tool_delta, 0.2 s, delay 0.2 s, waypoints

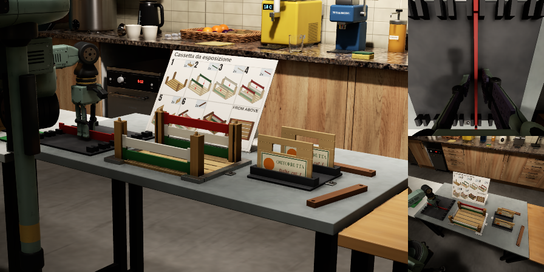R -365 494 2099, 0 100 0, -61 0 -79, 24. Base. Camera 522, 0 24 97, 100 -1 0

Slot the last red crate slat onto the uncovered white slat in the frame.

R500500500500500499476 B500500500
